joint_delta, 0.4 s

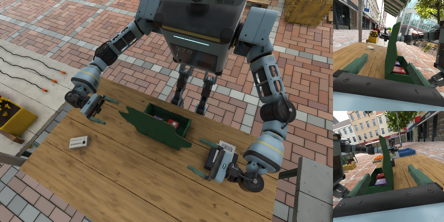R joints 82 41 -52 58 -27 85 -92, 586 -223 196, -6 100 1, 100 6 0, 104. L joints 84 41 -57 58 -26 83 -94, 591 213 190, -6 -100 -1, -100 6 -1, 110. Torso joints 418. Base. Camera 768 209 828, -41 -26 -87, -45 89 -6

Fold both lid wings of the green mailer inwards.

R500477496520489469509505 L503472496513488471511500
